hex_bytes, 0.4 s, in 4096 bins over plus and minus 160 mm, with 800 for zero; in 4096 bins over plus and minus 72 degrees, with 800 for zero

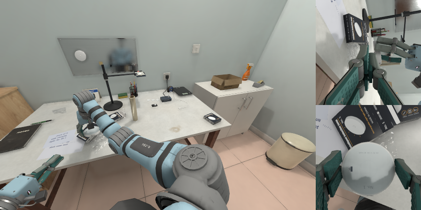R -371 433 426, -27 95 16, 81 13 56, 81. L -442 440 260, 6 13 99, 18 -98 11, 0. Camera 535, 0 53 85, 100 0 0

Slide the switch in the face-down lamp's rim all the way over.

7155828307747D7ABB67D8018457F38657E87F9FFF
